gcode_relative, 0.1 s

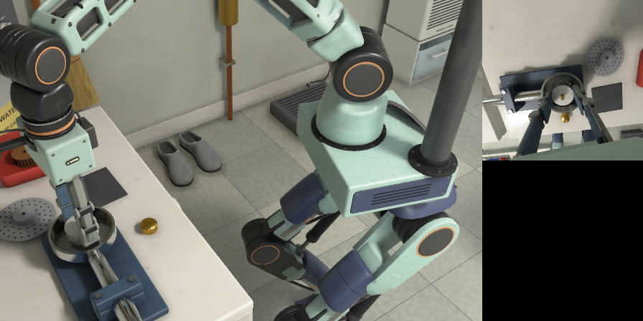R 552 181 76, 0 0 -100, 43 -90 0, 47. Base. Camera 456 776 678, -19 -73 -66, -97 25 0

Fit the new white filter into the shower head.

G91 G1 X0.0 Y0.1 Z-4.6 A0.0 B0.0 C0.0 S41.9
